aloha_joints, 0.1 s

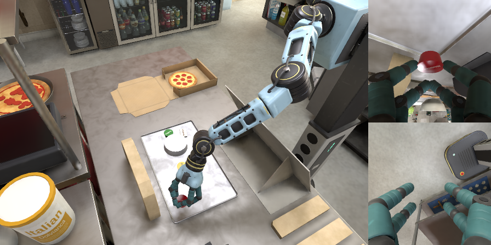R joints 79 63 -95 124 77 -80 -88, 382 -215 162, 0 0 -100, -87 50 0, 46, tips 19 -31 131, 19 31 131, -19 31 131, -19 -31 131. L joints 102 138 -129 58 64 -37 -26, -146 809 77, -26 49 -83, -88 -47 0, 36, tips 19 27 130, 19 -25 131, -19 -5 130, -19 6 130. Torso joints 841. Base. Camera -441 944 811, 61 -31 -73, -45 -89 0
[1.776, 2.404, -2.255, 1.014, 1.112, -0.643, -0.456, 0.32, 0.019, 0.027, 0.130, 0.019, -0.025, 0.131, -0.019, -0.005, 0.130, -0.019, 0.006, 0.130, 1.378, 1.103, -1.656, 2.165, 1.348, -1.404, -1.539, 0.41, 0.019, -0.031, 0.131, 0.019, 0.031, 0.131, -0.019, 0.031, 0.131, -0.019, -0.031, 0.131, 0.841, 0.000, 0.000, 0.000]

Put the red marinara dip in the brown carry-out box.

[1.729, 2.420, -2.226, 1.088, 1.090, -0.665, -0.410, 0.19, 0.019, 0.017, 0.128, 0.019, -0.009, 0.126, -0.019, 0.008, 0.122, -0.019, -0.008, 0.123, 1.378, 1.104, -1.656, 2.165, 1.348, -1.404, -1.539, 0.41, 0.019, -0.032, 0.131, 0.019, 0.030, 0.131, -0.019, 0.031, 0.131, -0.019, -0.030, 0.131, 0.841, 0.000, 0.000, 0.000]
